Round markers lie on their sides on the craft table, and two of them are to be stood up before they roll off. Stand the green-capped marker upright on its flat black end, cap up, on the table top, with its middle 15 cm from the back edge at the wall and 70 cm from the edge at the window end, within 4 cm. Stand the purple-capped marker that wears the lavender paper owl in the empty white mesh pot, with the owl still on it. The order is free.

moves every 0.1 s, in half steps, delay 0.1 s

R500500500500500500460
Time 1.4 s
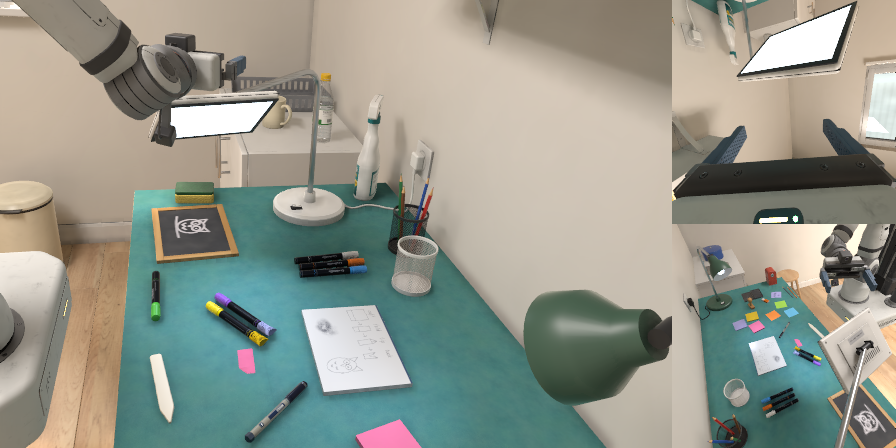C527 R452547478513507599401502513110e384479386

R507494495500502497460
R518486486501504496460
R535484472495508490460
R555490455488510484460
R565512448479508482460
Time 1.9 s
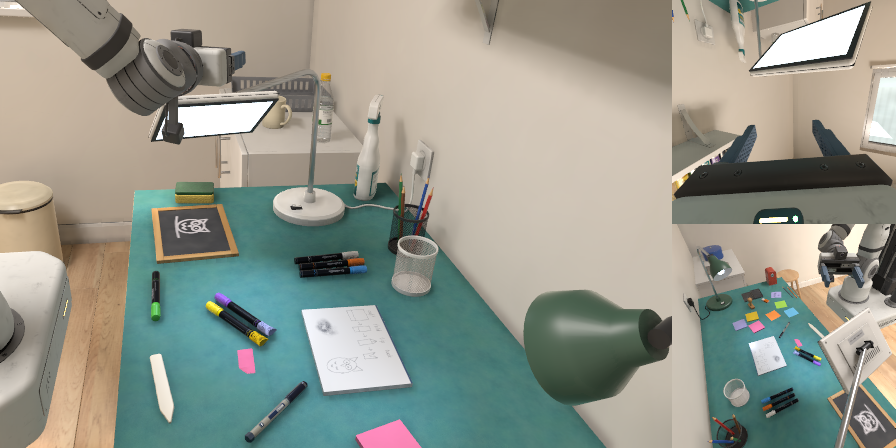C527 R457544474517509598402507516075e383479385

R563548449471504488460
R553574458466498494460
R540588466462494498467
R529592473463490500500
R520592477465486501500
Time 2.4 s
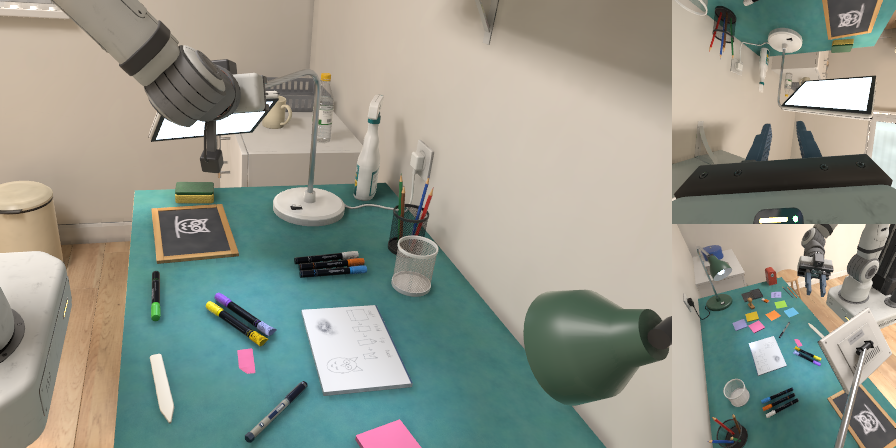C527 R472563462516538591403520509026e394479390

R516592479465482501500
R513590482466480499500
R512588484469478499500
R509588484470476500500
R508586485470474500500
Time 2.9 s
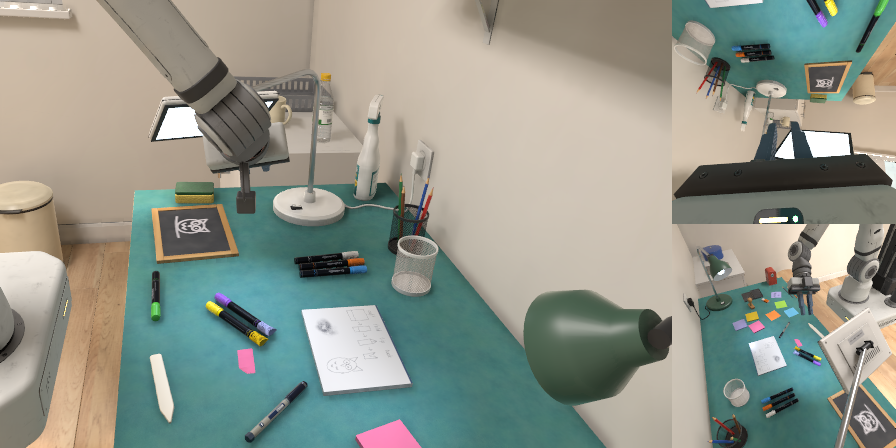C527 R475587457500563577403519484020e413482395

R508584485472474499500
R508582485473474497500
R505582486474472496500
R506580487474470496500
R505578488476470497500
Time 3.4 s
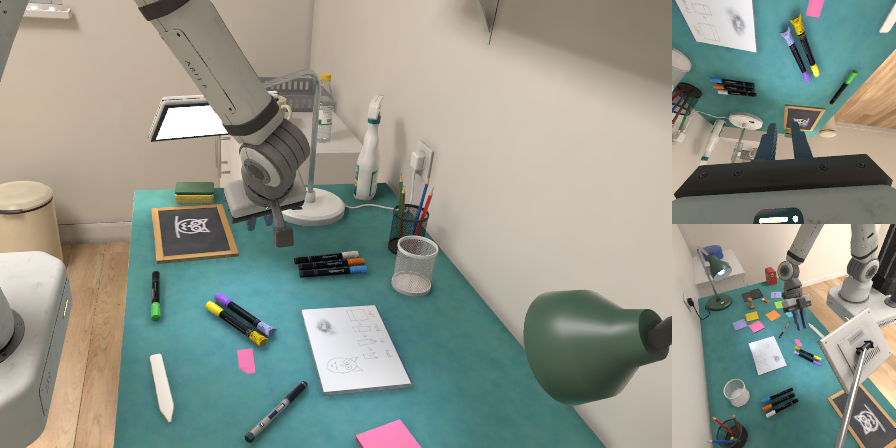C527 R477610453483581557412514455020e431489402

R503578487477470496500
R502576489478470494500
R501574493481470497500
R500576494483472498500
R498570496486478501500
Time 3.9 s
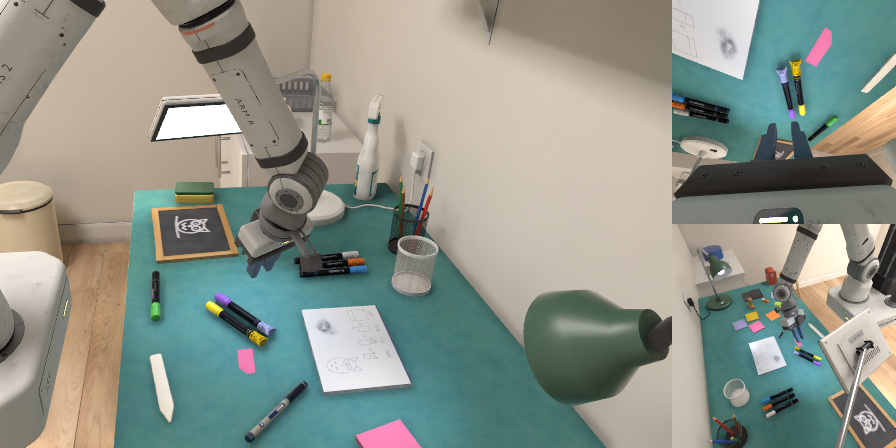C527 R477629450474589537427506432020e443497409

R496558499490486505500
R494542500495494503500
R496528502499498502500
R497514500
R499506502
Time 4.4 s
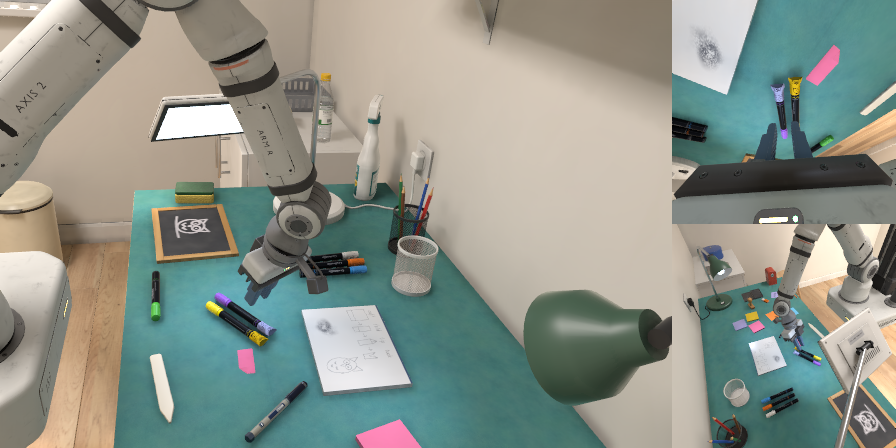C527 R476642450468590528434500425020e452507415

R500504500
hold
hold
R499500502
R497508503
R499520504
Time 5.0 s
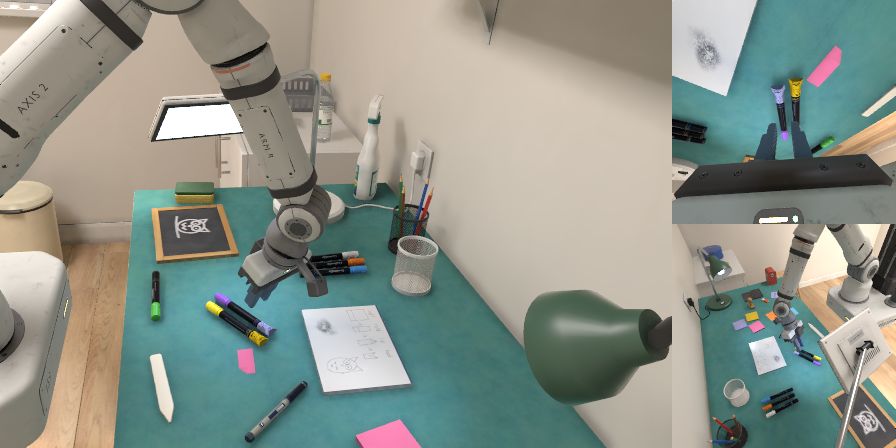C527 R476642450468590529434500425020e453507416

R501532508
R499538510
R496540510500502500500
R496534507
R496528505
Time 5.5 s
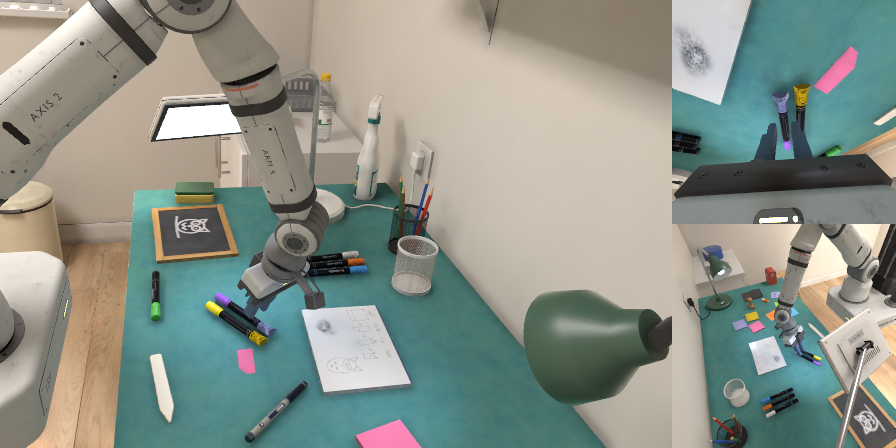C527 R476651452468590529433500426020e457513419

R496522502
R499514502
R499508502
R499504502
hold
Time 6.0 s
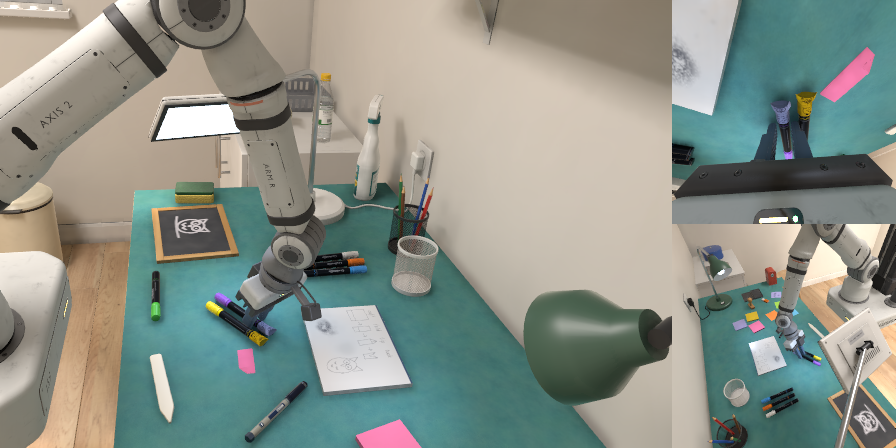C527 R475656453469590529433500426020e460517421

hold
R500500500500500500480
hold
hold
hold
hold
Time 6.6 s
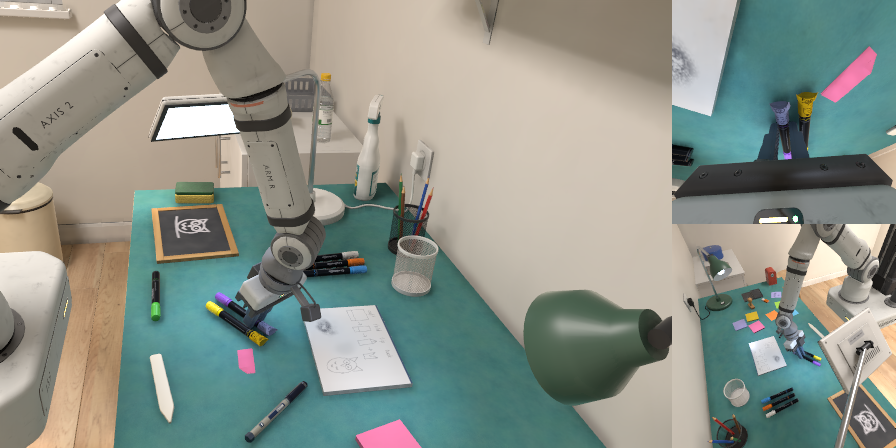C527 R475656453469590529433500426014e460517421

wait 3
R498496499
R498484499e499484502
R500468500e502468501
R500456500e502456501
R500448500e496450499
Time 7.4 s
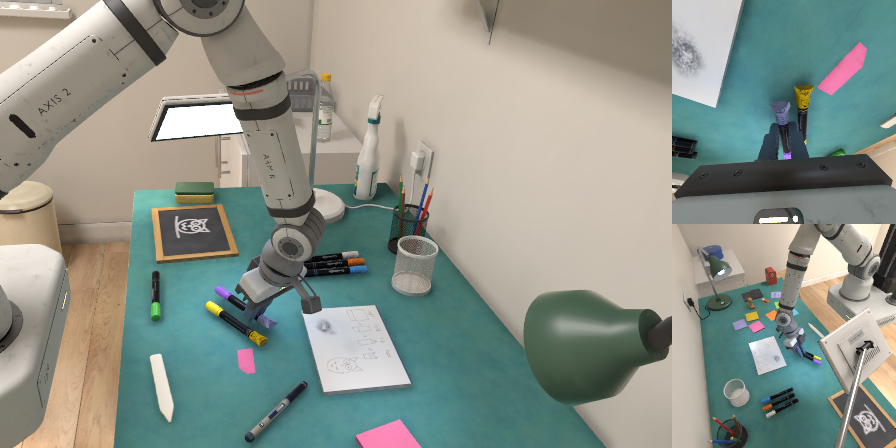C527 R475650453469591529433500426014e460511421

R500446500e493450499
R500452500e496456499
R500460500e500460500
R500460500e502460501
R500458500e502458501
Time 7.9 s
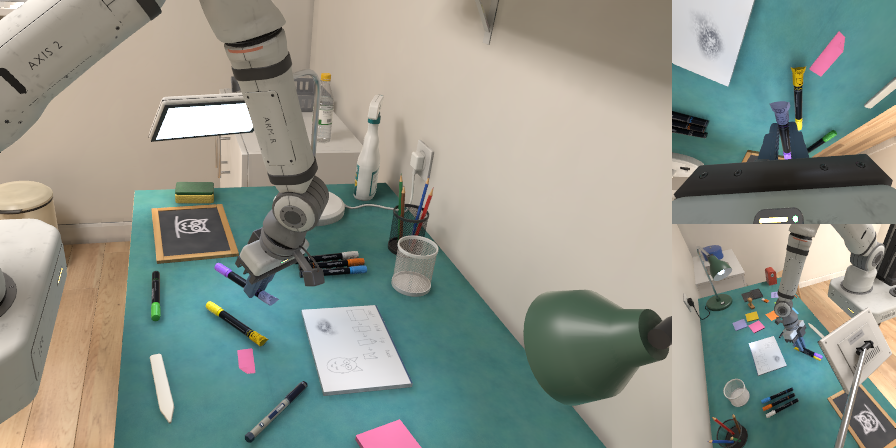C527 R475637453469590529433500426014e459498421

R500458500e502458501
R500464500e503462503
R500478500e507474504
hold
hold
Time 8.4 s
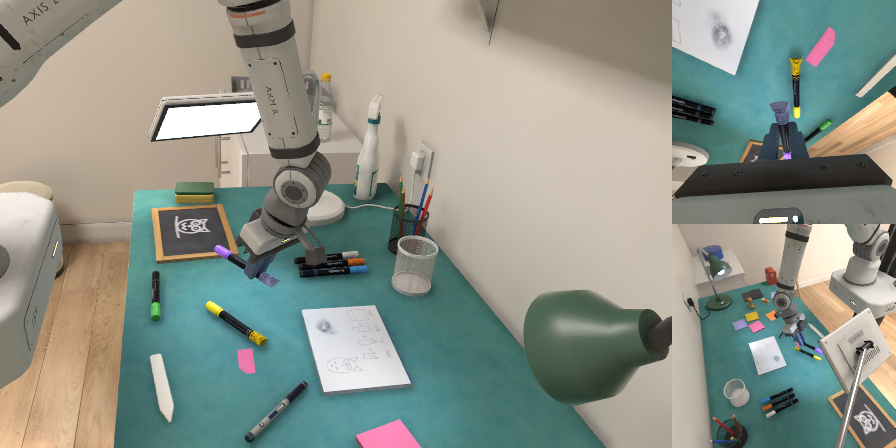C527 R475630453469590529433500426014e460491421

hold
hold
hold
R509490505501498496500
R519480509501496490500
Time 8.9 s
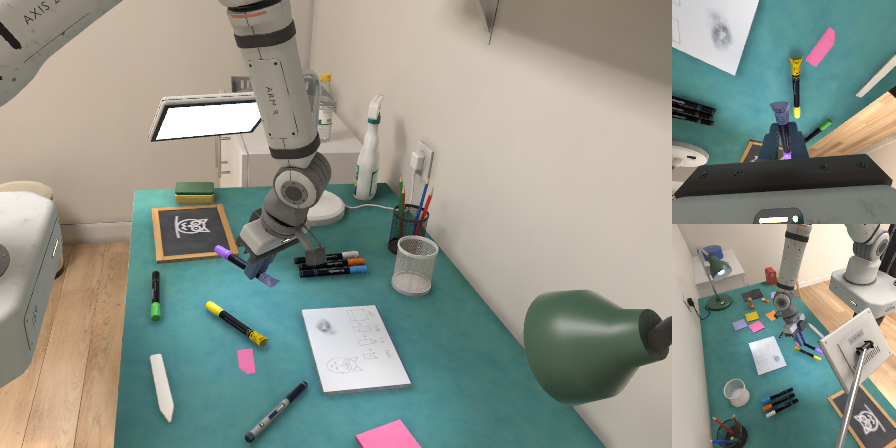C527 R475630453469591529433501426014e460491421

R529472515500492482500
R537470519501488474500
R541472520501484469500
R542474519501482466500
R544476520501482466500
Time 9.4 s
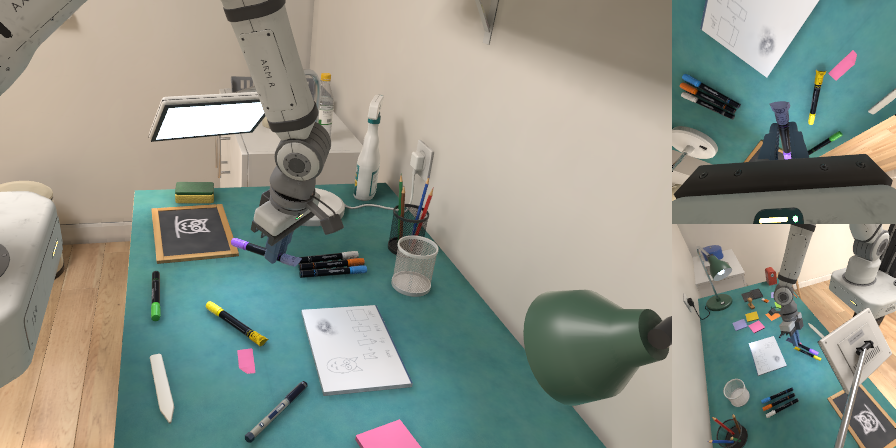C527 R484623458486595527443515419014e454485422

R545476521501482466500
R545476521498482466500
R547476523498482466500
R548476524498482466500
R550478525496482465500
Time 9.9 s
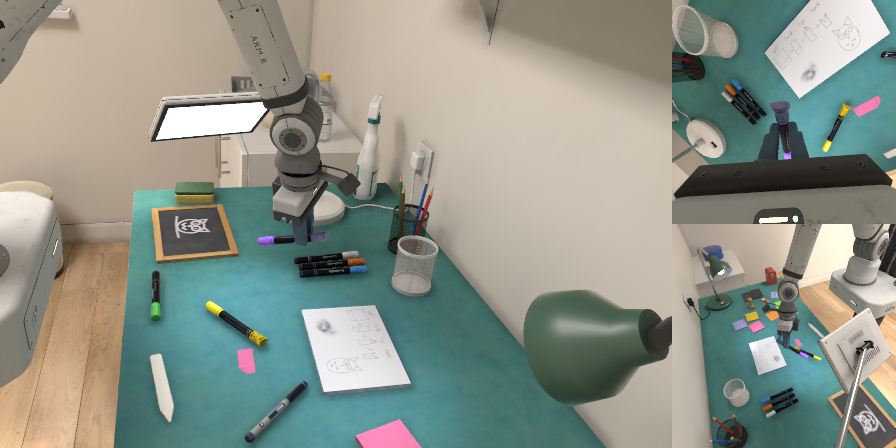C527 R498616464514595526467529410014e448480424

R550478525495482466500
R550478525495484466500
R553478525495484466500
R554480526493484465500
R553480528493484465500
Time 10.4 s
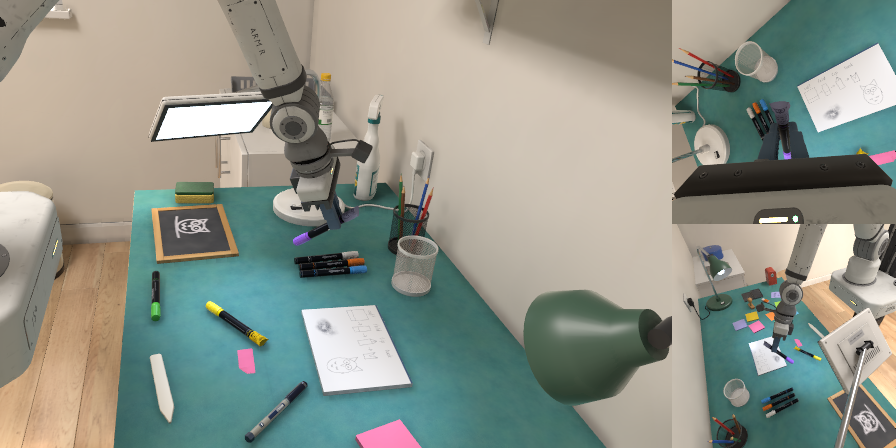C527 R511611471537589526490531406014e446480426

R553480528492484466500
R554478529492486466500
R556478528491488465500
R556480528491488465500
R554480529491488465500
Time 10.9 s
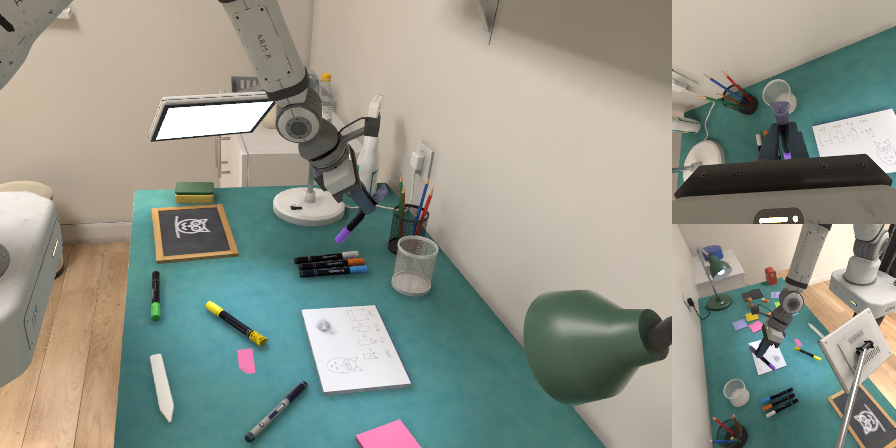C527 R527606479562574526514522403014e448485432

R556480530491488465500
R554480529489490464500
R557482529489490464500
R557484529489492464500
R557490532494494468500
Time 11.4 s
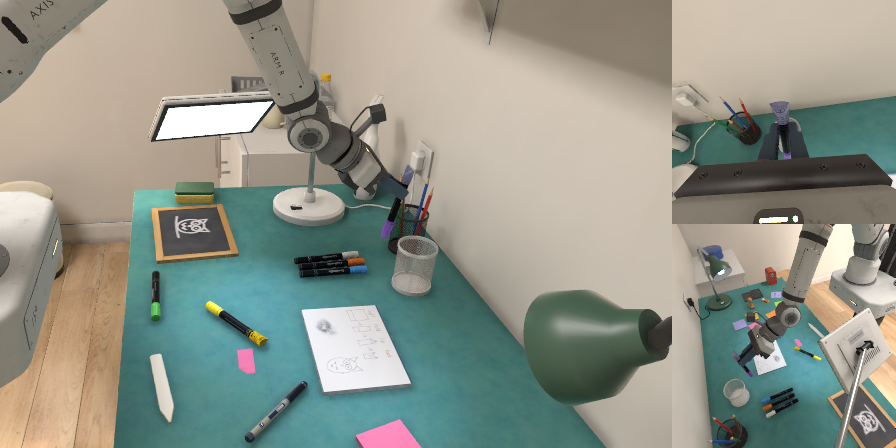C527 R541601486579555526527507404014e451491437

R554496532496496475500
R544504526498498485500
R531510516501500493500
R516510509
R506506502
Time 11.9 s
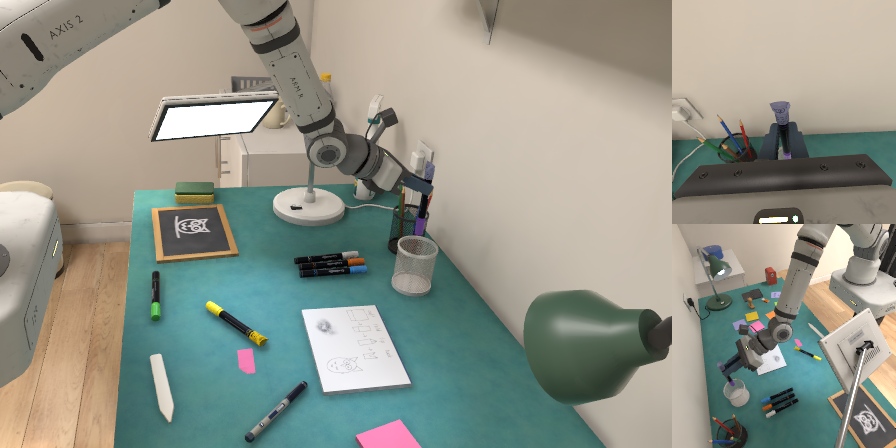C527 R553602493586542527530500405014e457502442

hold
R500500500
hold
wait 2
R498512499
R500528500
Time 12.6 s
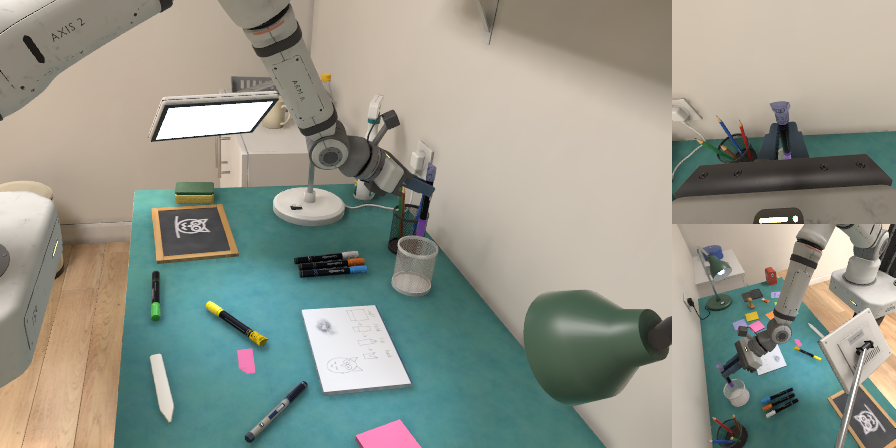C527 R553603493586542527530500405014e457504442

R500552500
R500570500
R500578500
R500574500
R500564500
